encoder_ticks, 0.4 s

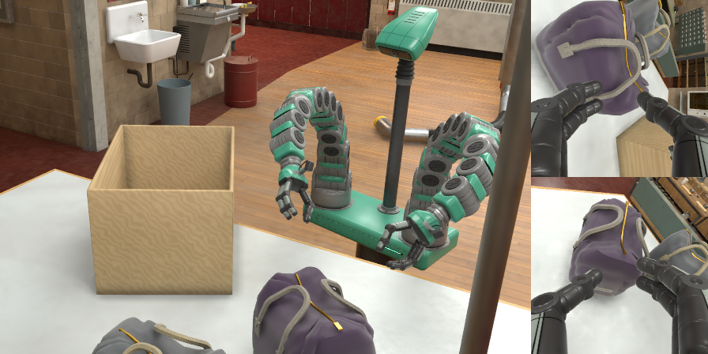R joints -31 11 7 14 26 14 9, 777 199 367, 54 66 -52, 82 -29 48, 36, tips 0 -27 146, 12 26 147, -12 26 147. L joints 23 9 12 17 35 18 82, 742 460 339, 79 -33 -52, 31 -52 80, 37, tips 0 28 146, 12 -26 147, -12 -26 147. Camera 1961 1133 1152, -68 -61 -41, -67 74 3
1701,2175,2130,2208,2346,2202,2153,36,0,-27,146,12,26,147,-12,26,147,2311,2149,2186,2246,2450,2258,2982,37,0,28,146,12,-26,147,-12,-26,147

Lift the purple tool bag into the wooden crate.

1666,2220,2108,2170,2362,2180,2160,37,0,-27,146,12,27,147,-12,27,147,2265,2170,2156,2226,2517,2240,3136,37,0,28,146,12,-27,147,-12,-27,147
